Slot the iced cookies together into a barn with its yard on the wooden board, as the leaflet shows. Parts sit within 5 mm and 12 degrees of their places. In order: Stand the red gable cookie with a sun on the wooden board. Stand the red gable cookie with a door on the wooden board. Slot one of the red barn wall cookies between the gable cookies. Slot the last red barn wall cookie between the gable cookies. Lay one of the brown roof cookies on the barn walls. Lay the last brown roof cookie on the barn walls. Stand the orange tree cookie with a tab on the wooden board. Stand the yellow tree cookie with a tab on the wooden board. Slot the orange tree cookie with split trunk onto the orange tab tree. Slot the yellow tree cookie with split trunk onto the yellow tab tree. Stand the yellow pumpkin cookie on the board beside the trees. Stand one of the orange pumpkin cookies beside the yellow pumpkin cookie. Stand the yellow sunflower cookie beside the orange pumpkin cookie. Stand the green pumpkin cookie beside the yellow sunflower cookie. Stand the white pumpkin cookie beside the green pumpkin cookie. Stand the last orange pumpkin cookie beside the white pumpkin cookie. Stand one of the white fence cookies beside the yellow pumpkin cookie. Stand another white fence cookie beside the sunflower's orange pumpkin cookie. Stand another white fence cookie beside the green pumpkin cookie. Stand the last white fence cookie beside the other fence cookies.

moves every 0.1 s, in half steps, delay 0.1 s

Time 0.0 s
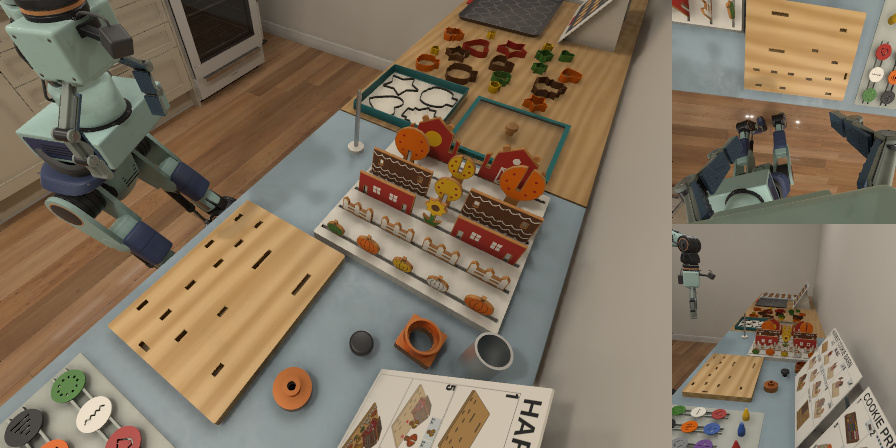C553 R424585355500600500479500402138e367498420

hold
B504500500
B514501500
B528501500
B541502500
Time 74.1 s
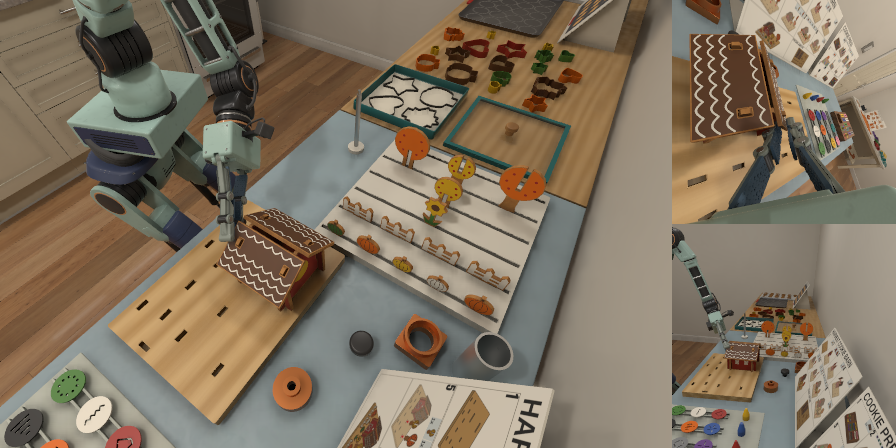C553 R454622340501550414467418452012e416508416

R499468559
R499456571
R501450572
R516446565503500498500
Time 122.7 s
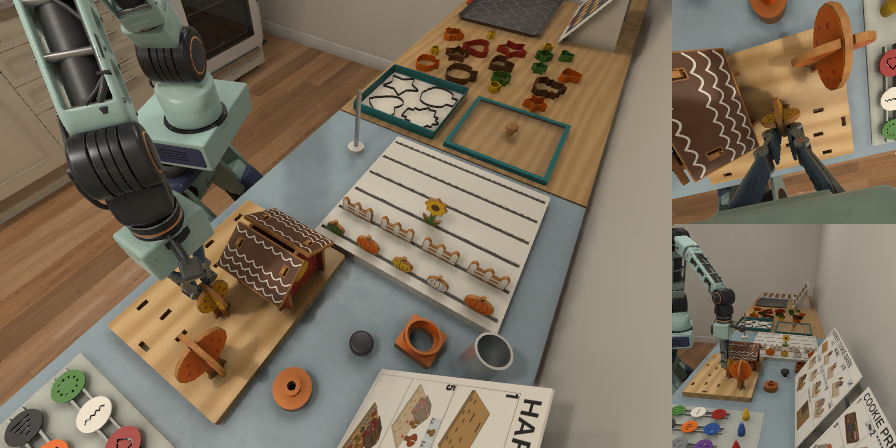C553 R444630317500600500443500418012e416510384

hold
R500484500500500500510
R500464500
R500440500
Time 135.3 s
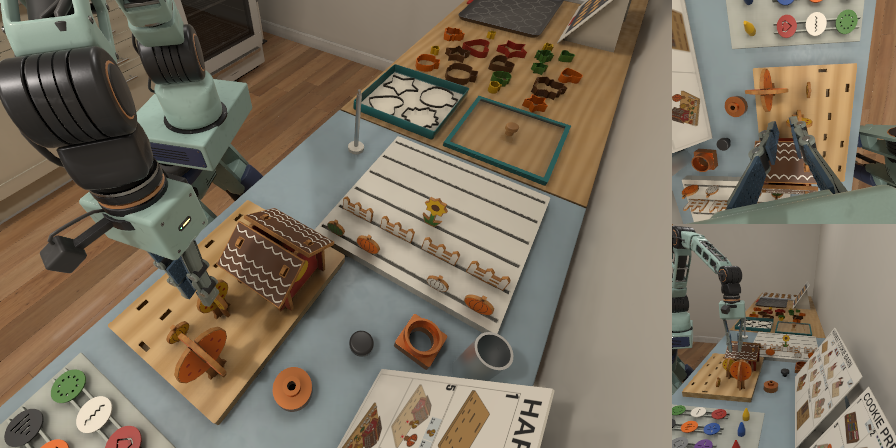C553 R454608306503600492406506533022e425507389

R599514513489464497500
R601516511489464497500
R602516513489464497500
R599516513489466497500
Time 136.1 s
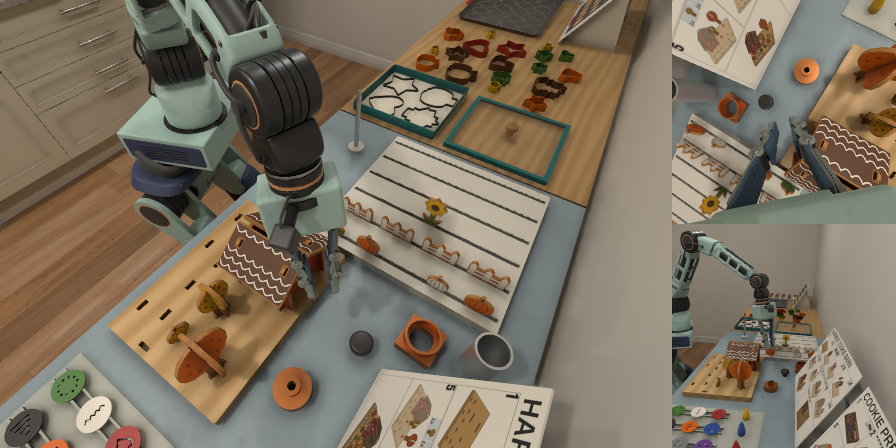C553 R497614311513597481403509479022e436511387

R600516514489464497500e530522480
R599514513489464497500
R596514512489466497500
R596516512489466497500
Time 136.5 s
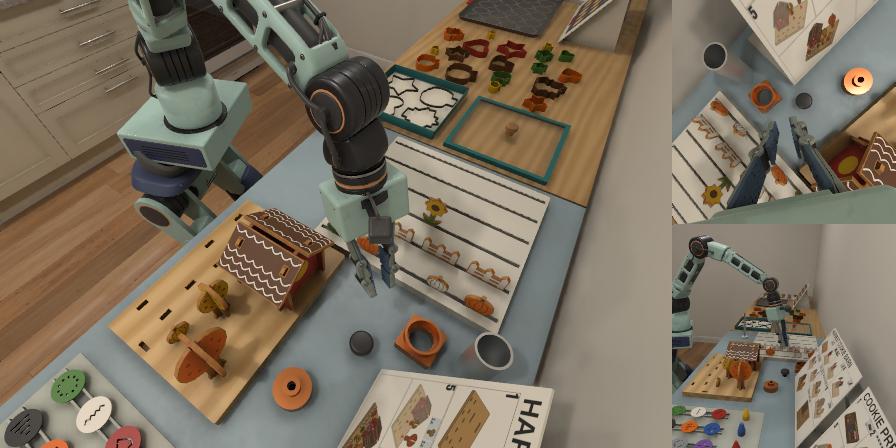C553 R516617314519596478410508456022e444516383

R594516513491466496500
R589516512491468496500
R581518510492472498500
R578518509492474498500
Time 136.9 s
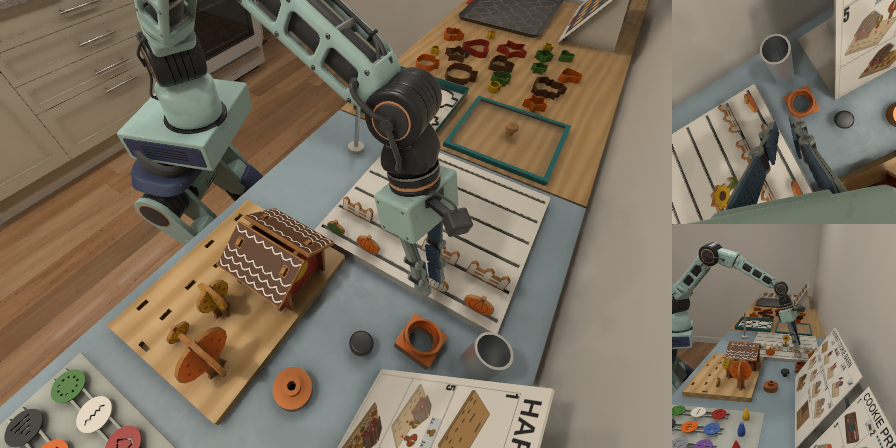C553 R539621316527594477426505433022e453523379

R571520506492476498500
R563522504492478498500
R549522503493484497500
R531520500496490498500
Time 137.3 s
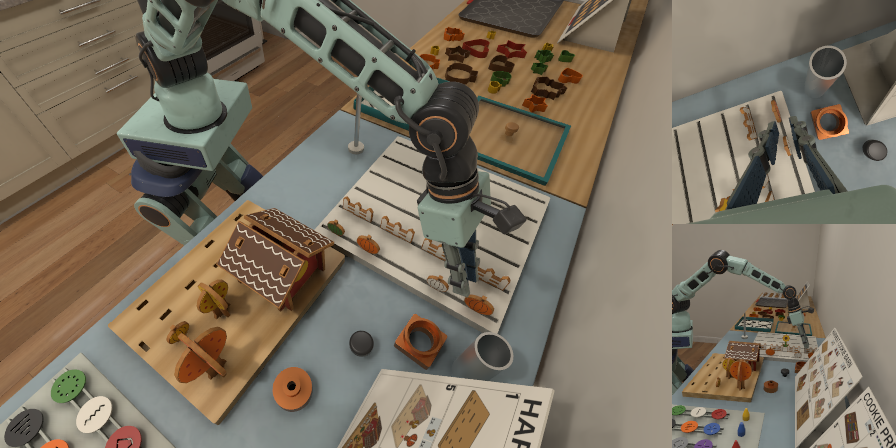C553 R553625318531592477438501421022e461531376

R513512499
hold
hold
hold
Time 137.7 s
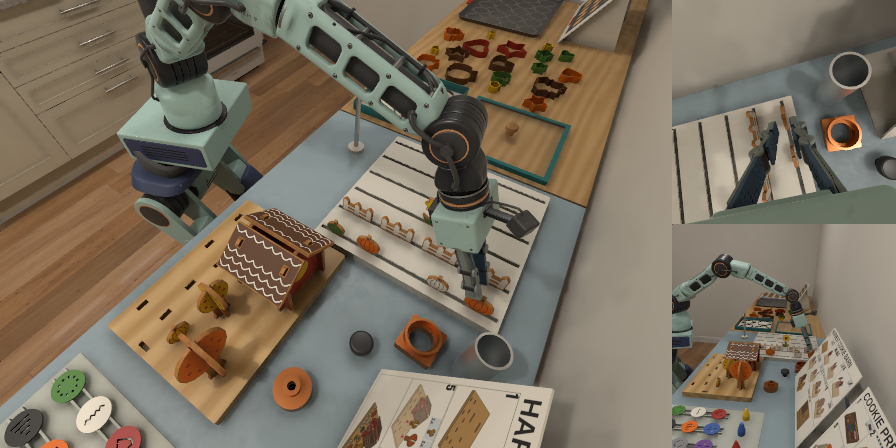C553 R559628318533592477444500417022e463534375

hold
R504510495
R509524492502502499500
R516542488
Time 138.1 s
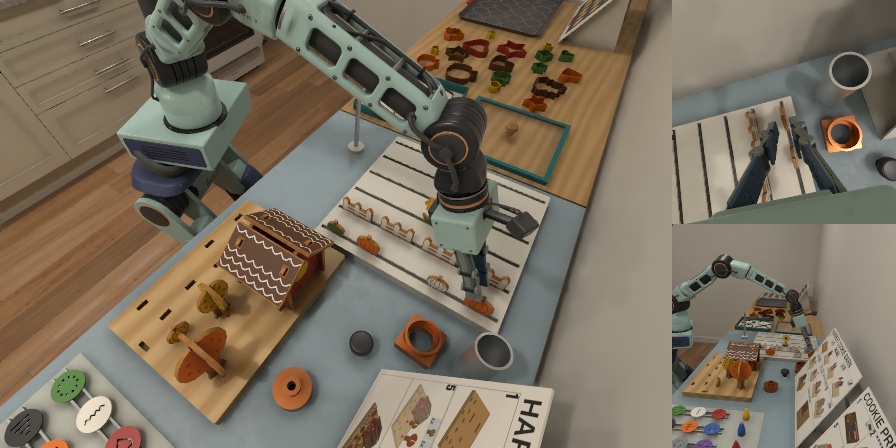C553 R559630317534591477443500418022e464535375

R519552486
R517546490
R512532493
R507514496
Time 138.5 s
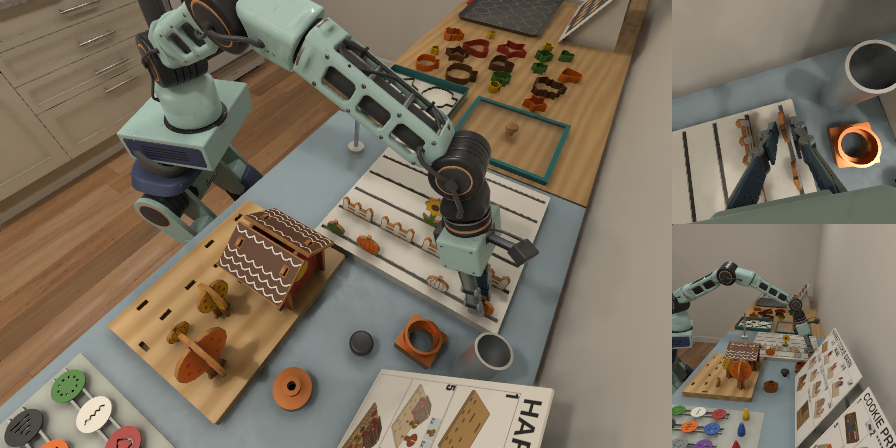C553 R563640315533592478443501418022e468542372

hold
hold
R498500501499500498485
hold
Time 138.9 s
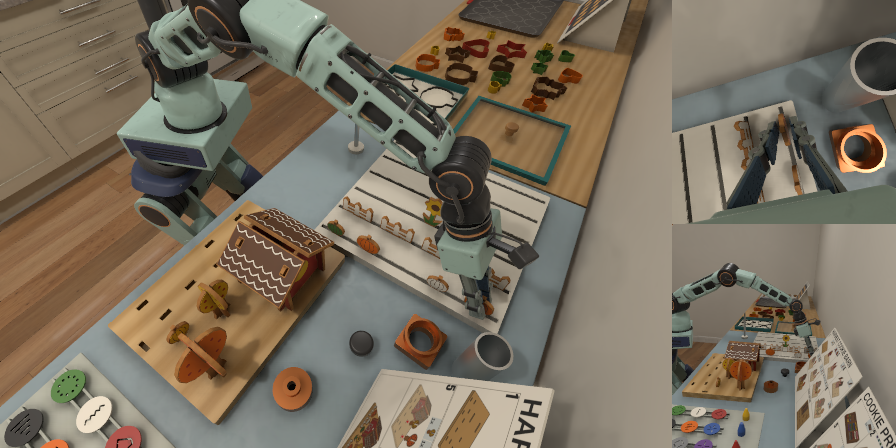C553 R564641315534591478443501418022e469544372

hold
hold
hold
hold
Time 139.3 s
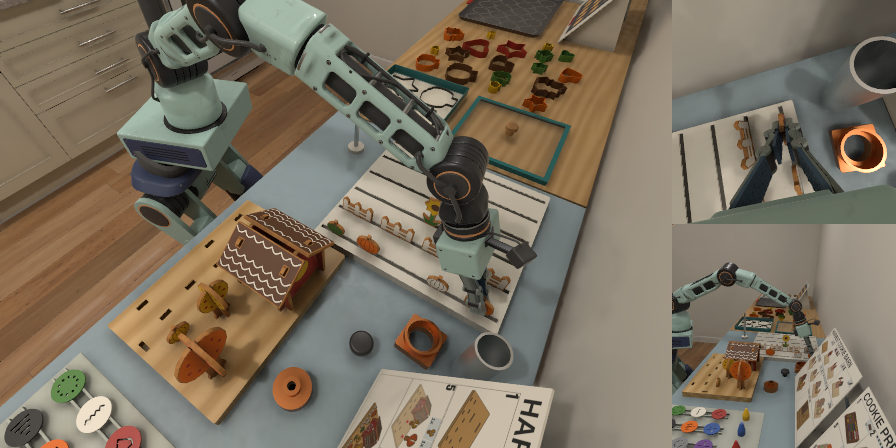C553 R563641315534591477443501418007e469543372

R500484500
R500466500
R497442499e486480504
R491426501501504502500e481472507
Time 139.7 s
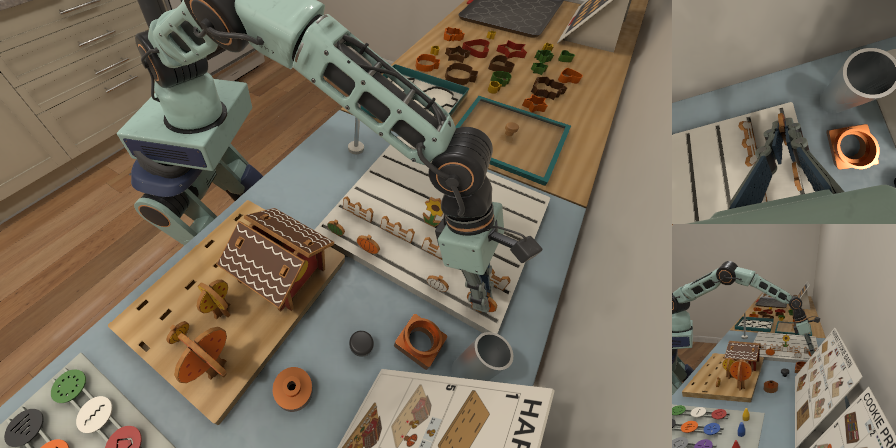C553 R563637315534591477443501418007e468542372

R475412501501508502500
R458408500500514500500
R436422499500520500500
R420436499501526502500
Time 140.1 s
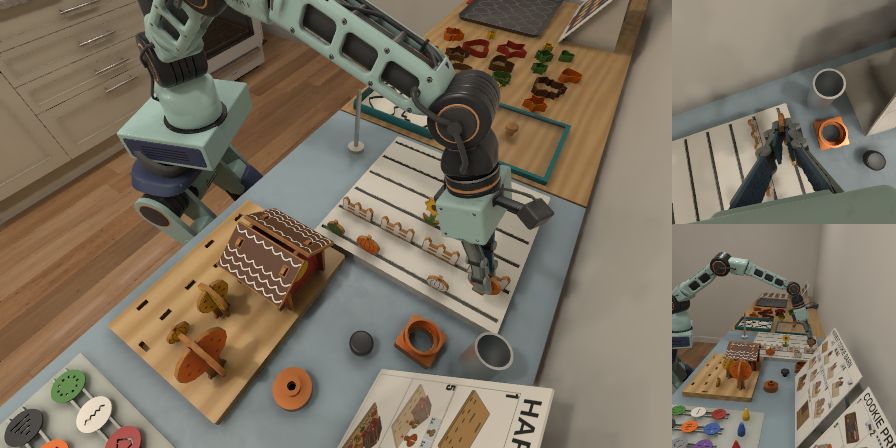C553 R556617314533591474436501423007e462532375

R407458498501530502500
R399474496501532502500
R393486497501534502500
R394494499501534502500
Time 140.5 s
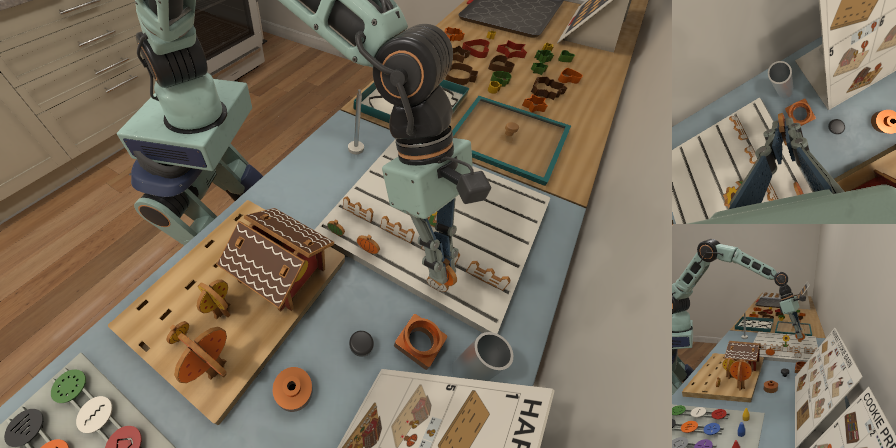C553 R536608314526591468421501439007e451518384

R392498500501536502500
R394498499501534502500
R391500498501534502500
R393500497501536502500
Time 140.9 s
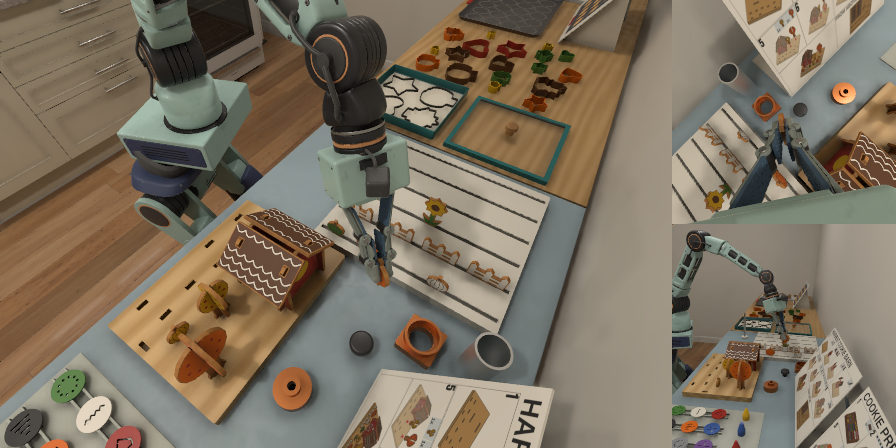C553 R513608314517591463408501461007e442509394

R392498500501536502500
R395498501501534502500e466480528
R392498500501534502500
R391498498501536502500
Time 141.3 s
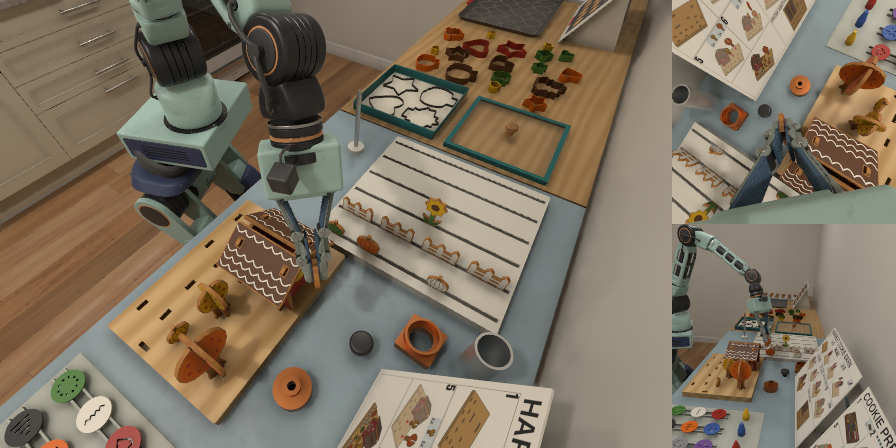C553 R489607314507591460401501486007e435504401

R392498500501536502500
R392500500501536502500
R391500498501534502500
R394498499501534502500
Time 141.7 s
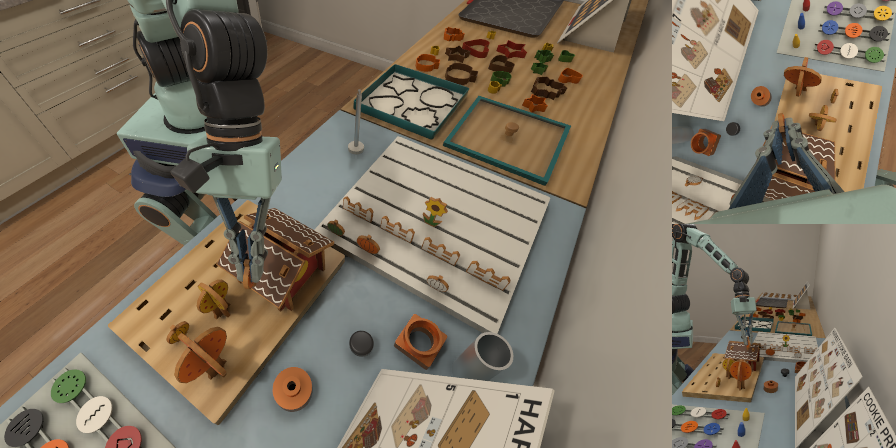C553 R469607313497591460400501510007e429501407

R397500500501534502500
R400506500501534502500
R408516499501530502500
R416524500501526502500
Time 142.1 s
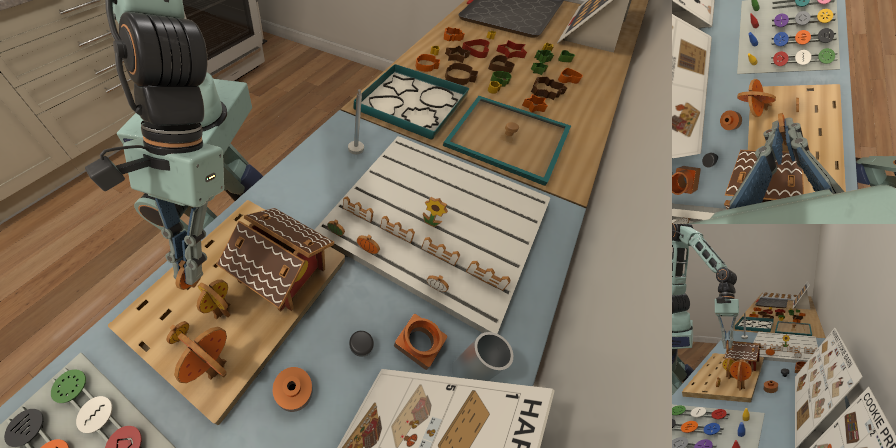C553 R444608313486592463407501537007e425500410

R430534500500522500500
R439542500498520501500
R452548499499516503500
R467552499501512502500
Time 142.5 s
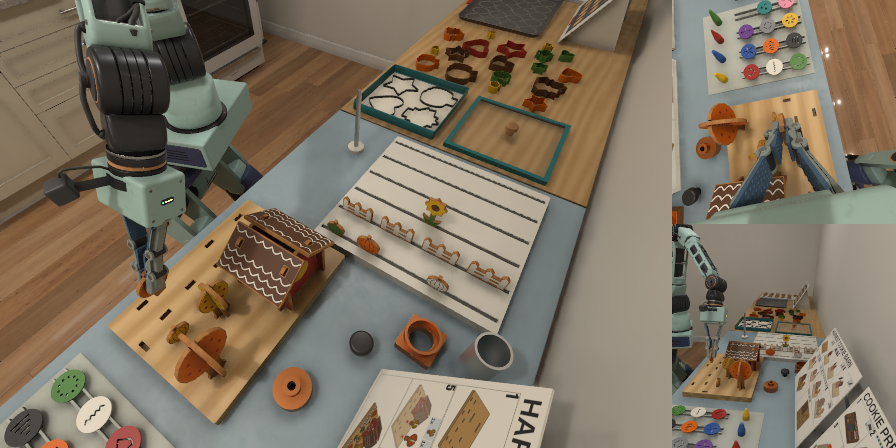C553 R430615313480592465414501550007e424500408

R476554498500508500500
R484552500500506500500
R491546501e507512470
R496540500
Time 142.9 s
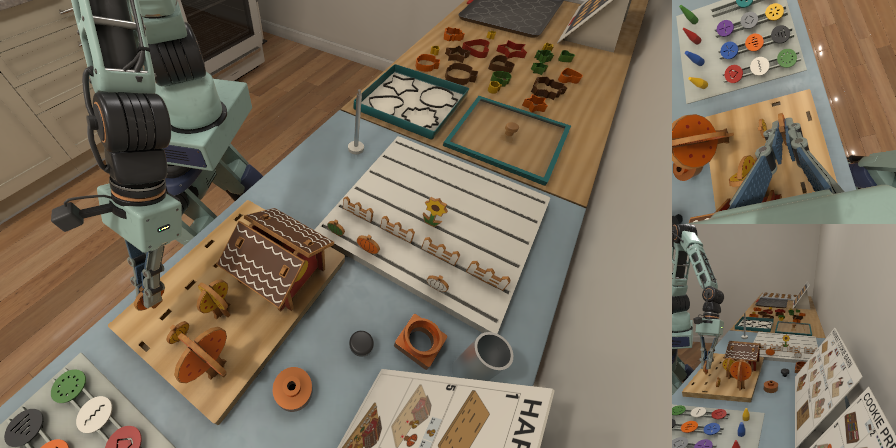C553 R424626313477592467417500556007e427503400

R496534500
R500528500
R500518500
R500514500
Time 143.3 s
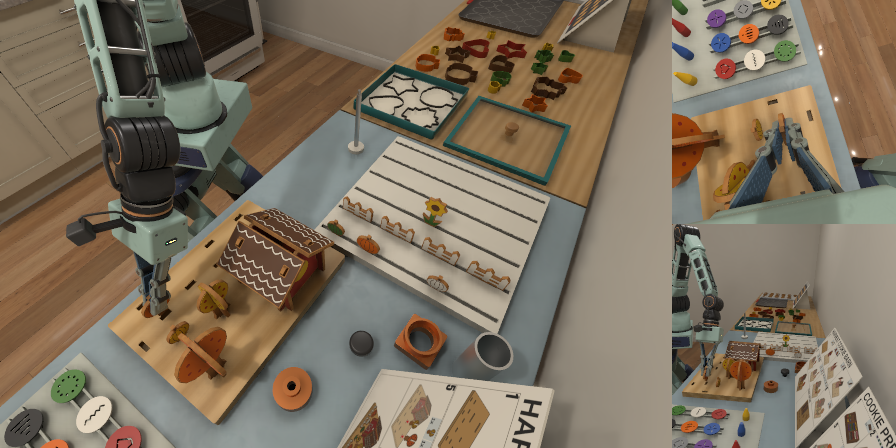C553 R424634313477592467418500557007e429505395

hold
R500502500
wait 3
R500502500
R499506498
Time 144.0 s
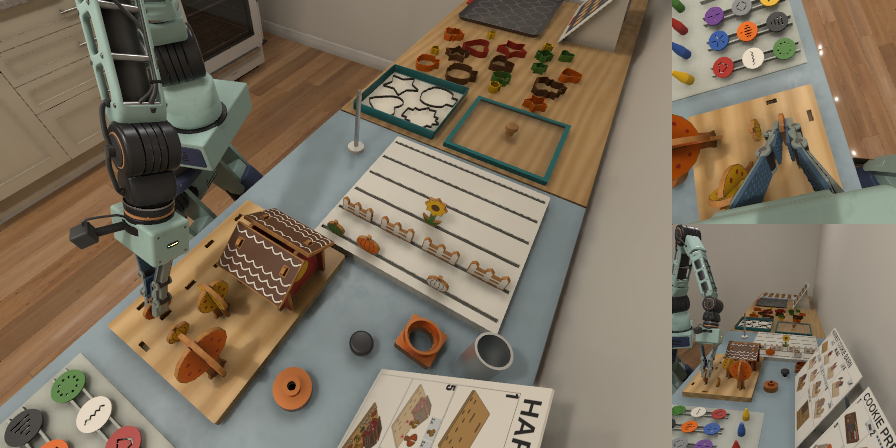C553 R423636313477592467418500557007e430506394

R499510498
R500510500
R501510502
R500510500
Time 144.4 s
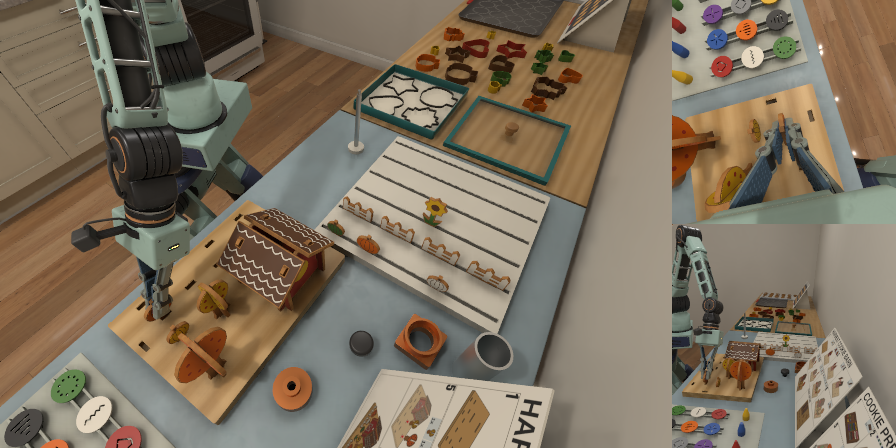C553 R423637313477592467417500556007e431506393

R500510500
R500510500
R498508501
hold
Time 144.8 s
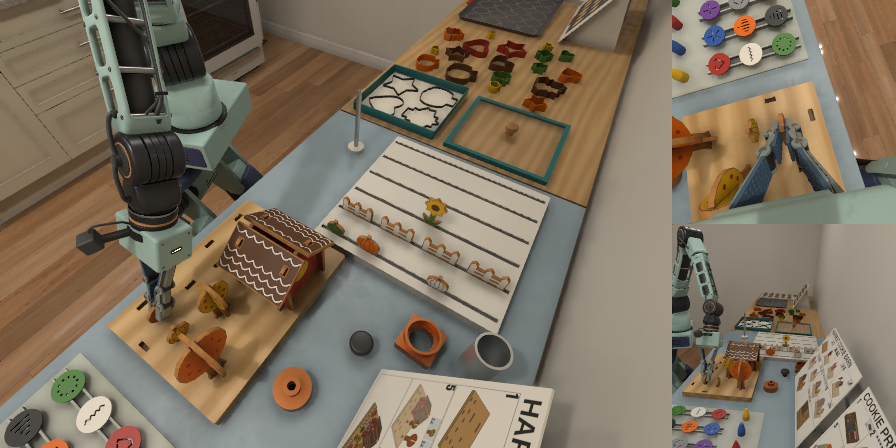C553 R423639313477592467418500557007e432507392

R500500500500502500505
hold
R500500500500500500500
hold
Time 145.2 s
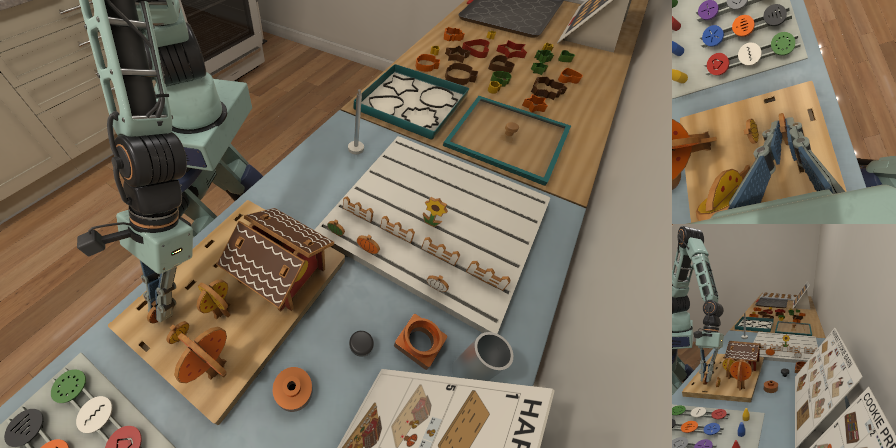C553 R423640313477592467418500557012e432507391

hold
hold
R503486505500500500510
R507468512
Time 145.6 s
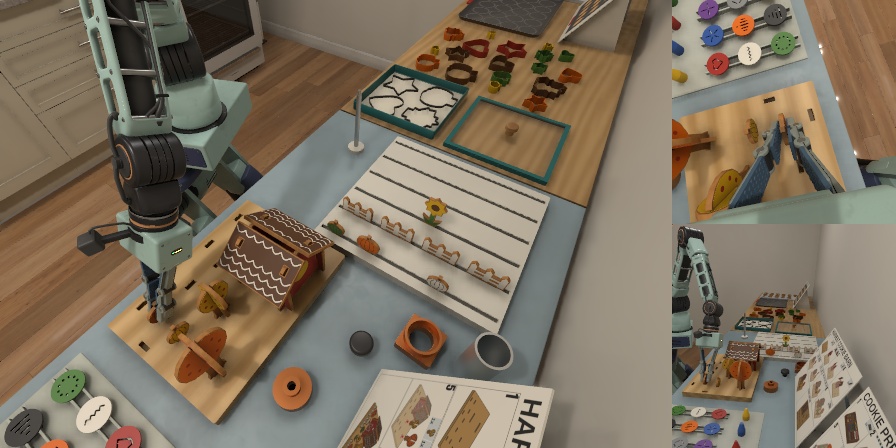C553 R423640313477592467418500557012e432507391

R514442519
R520424525
R529410525502496499500
R541408524503488501500
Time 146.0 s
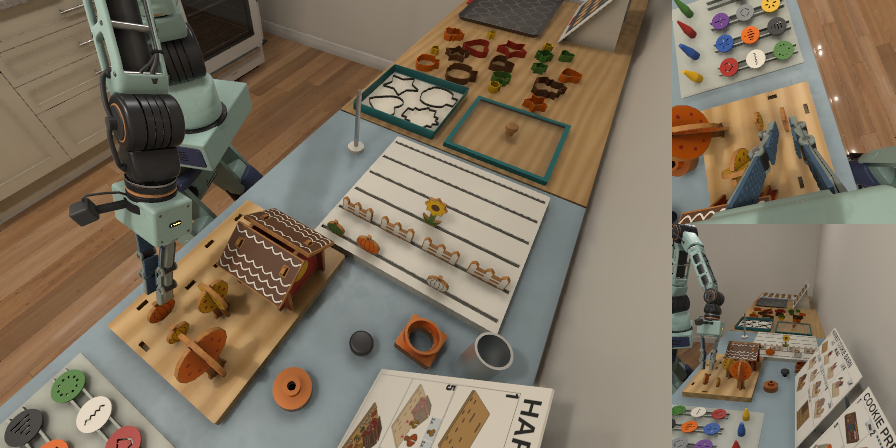C553 R426629317477592467418500557022e428502401

R559422527505480501500
R579438534508474502500
R593458537511470503500
R600476538513466502500
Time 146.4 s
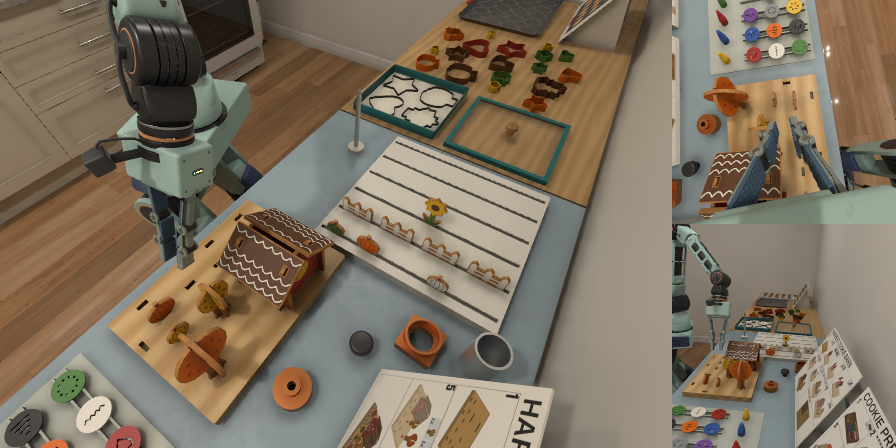C553 R441610324482593467410498543022e423499415

R603490535513464502500
R605498534511462503500
R605502534511462503500
R602502537512464500500
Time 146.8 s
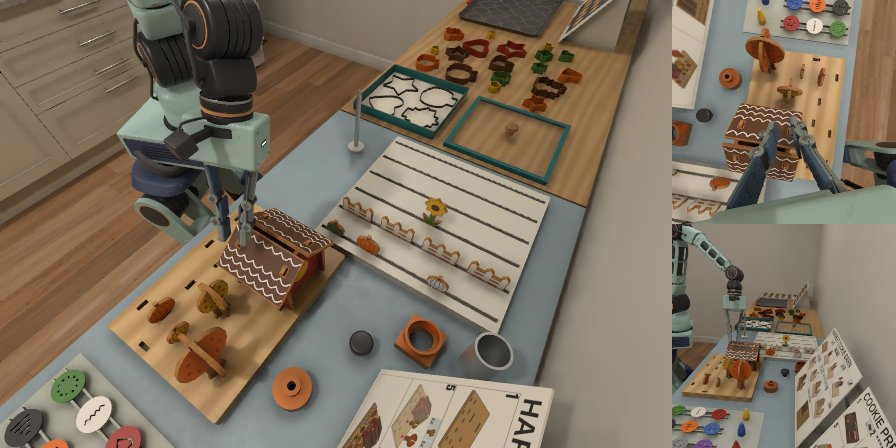C553 R460608331487595470402493520022e425499415

R601502535512464500500
R602502537512462500500
R603502535512462500500
R601502535510464501500e531514467
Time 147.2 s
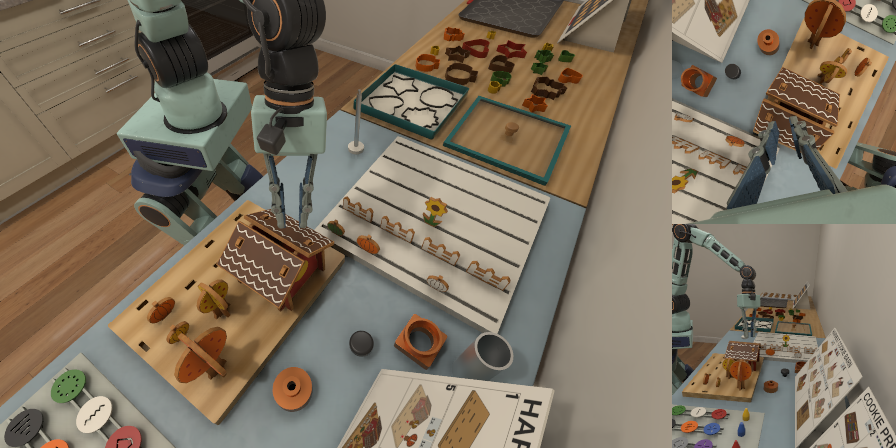C553 R482609339494597476401491492022e431500412

R601502535511464503500e535518465
R598502534512464500500
R602502537512464500500
R600502533510464501500
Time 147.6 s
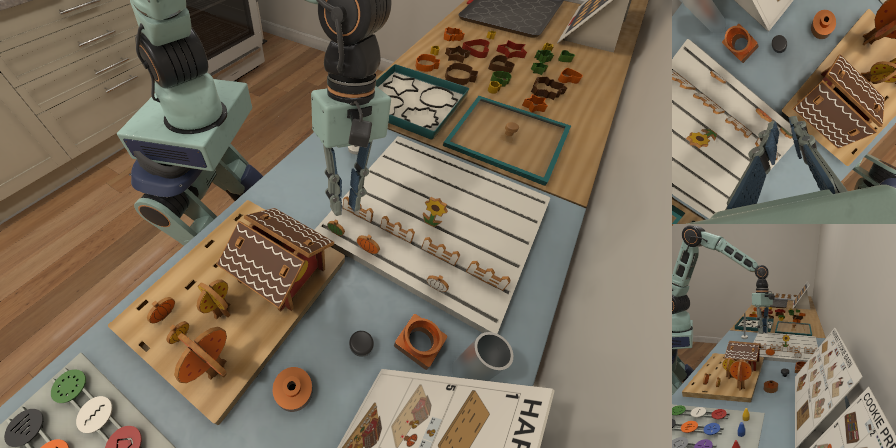C553 R504609347498599483407492464022e440504405

R600504533510464501500
R598504534512464500500
R592504533511466498500
R587508531509468499500
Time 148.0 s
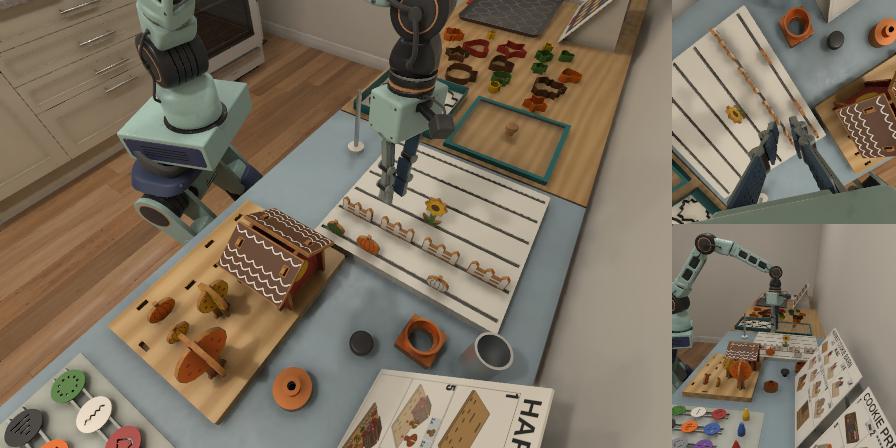C553 R528610355500600492422495437022e451511398

R580512528507472500500
R575518527507474500500
R563526523507476500500
R552532520506480499500
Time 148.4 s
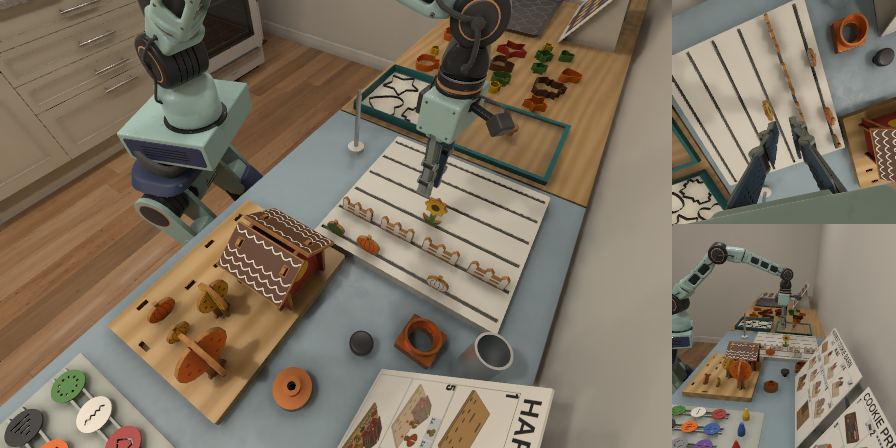C553 R544612361500600498435498424022e464521393

R535534511503488498500
R518532506
R505520501500498500500
hold
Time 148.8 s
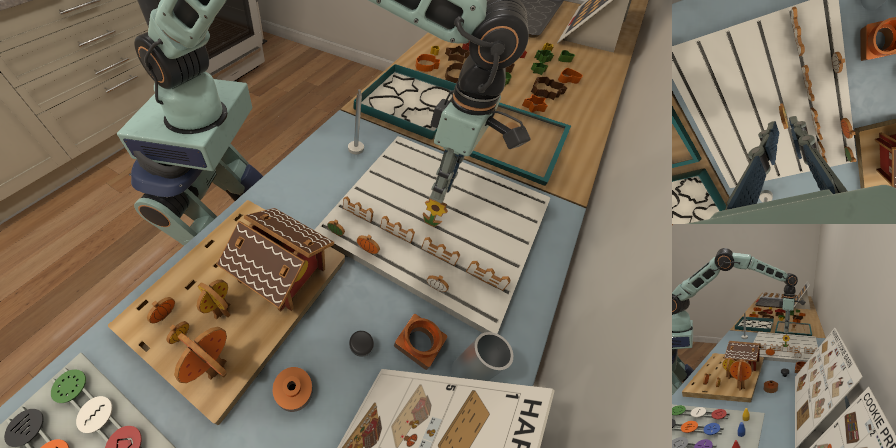C553 R552620364500600501443501418022e470528391

hold
hold
hold
R500510500499502498500
R500524500
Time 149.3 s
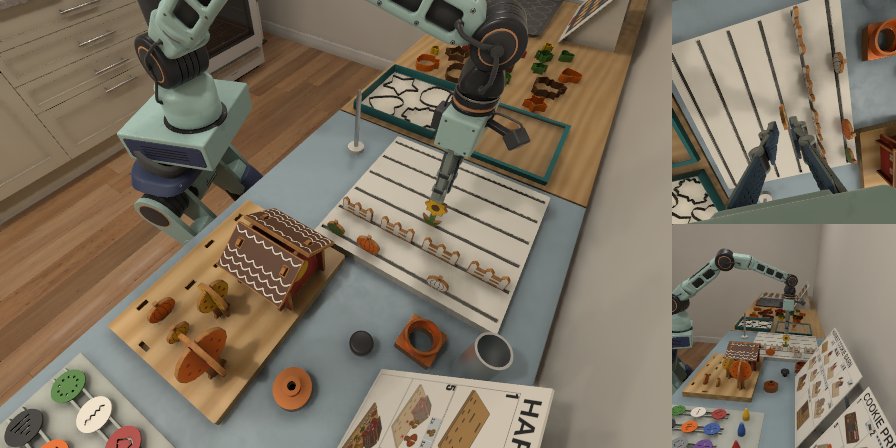C553 R552620364500600501444501417022e471528390

R500540500e504508491
R502550499e507514489
R500544500e506514491
R498528501e504508495
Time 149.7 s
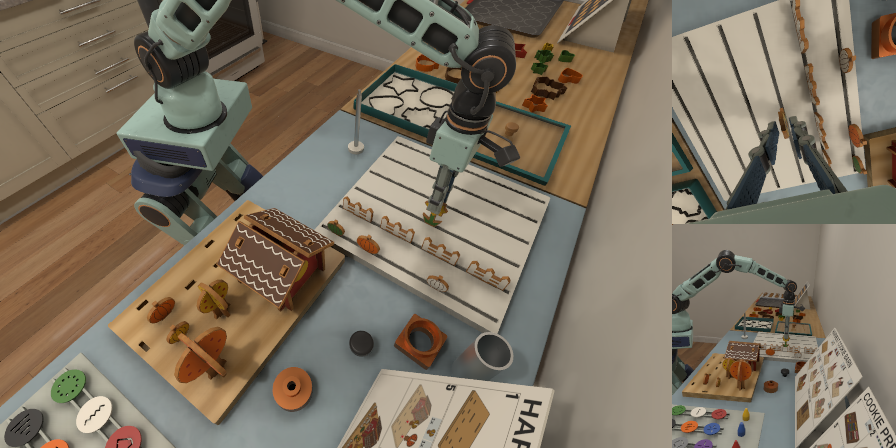C553 R552629364500600501443501418022e472530389

R500514500e501502497
hold
hold
R498500501498500501485
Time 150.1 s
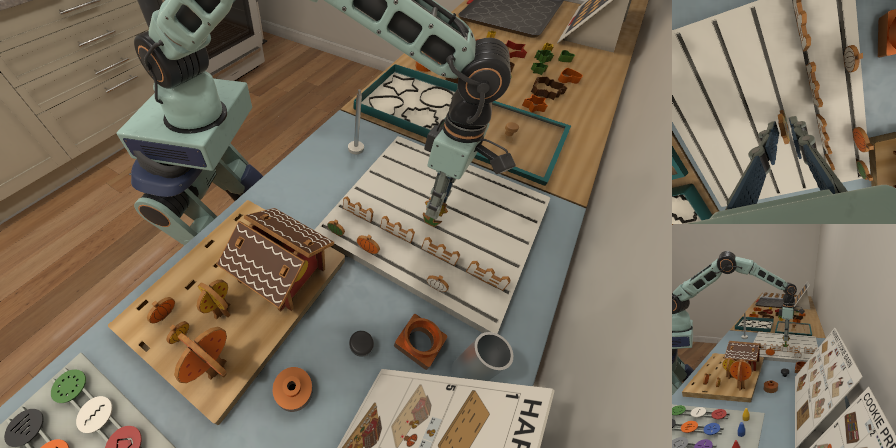C553 R552632364501600501443501418022e472531388

hold
R500500500500500500500
hold
hold
